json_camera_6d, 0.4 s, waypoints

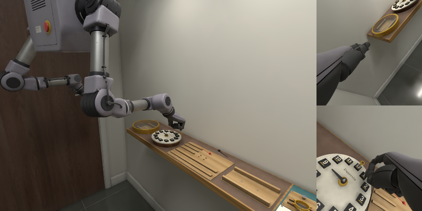R 88 150 954, 0 96 27, 77 -17 61, 0, tips 32 78 94, 26 110 121, 5 40 64, -11 38 59, -27 36 54. L -448 29 1197, 1 96 28, -95 9 -30, 29, tips 56 -104 75, 30 -143 96, 5 -153 102, -20 -145 97, -44 -123 85. Base. Camera 466, 0 -96 -28
{"right": {"position": [0.088, 0.150, 0.954], "rotation": [-0.632, -0.213, 0.745, 0.775, -0.168, 0.609], "gripper": 0.000, "thumb": [0.032, 0.078, 0.094], "index": [0.026, 0.110, 0.121], "middle": [0.005, 0.040, 0.064], "ring": [-0.011, 0.038, 0.059], "little": [-0.027, 0.036, 0.054]}, "left": {"position": [-0.448, 0.029, 1.197], "rotation": [0.319, 0.261, -0.911, -0.948, 0.093, -0.305], "gripper": 0.029, "thumb": [0.056, -0.104, 0.075], "index": [0.030, -0.143, 0.096], "middle": [0.005, -0.153, 0.102], "ring": [-0.020, -0.145, 0.097], "little": [-0.044, -0.123, 0.085]}, "base": [0.000, 0.000, 0.000]}

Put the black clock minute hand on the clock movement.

{"right": {"position": [0.206, 0.184, 0.873], "rotation": [-0.238, -0.266, 0.934, 0.971, -0.063, 0.229], "gripper": 0.000, "thumb": [0.033, 0.079, 0.094], "index": [0.026, 0.111, 0.121], "middle": [0.005, 0.040, 0.064], "ring": [-0.011, 0.038, 0.059], "little": [-0.027, 0.036, 0.055]}, "left": {"position": [-0.448, 0.030, 1.197], "rotation": [0.319, 0.262, -0.911, -0.948, 0.092, -0.305], "gripper": 0.029, "thumb": [0.055, -0.104, 0.075], "index": [0.030, -0.143, 0.097], "middle": [0.005, -0.153, 0.103], "ring": [-0.020, -0.145, 0.097], "little": [-0.044, -0.123, 0.085]}, "base": [0.000, 0.000, 0.000]}
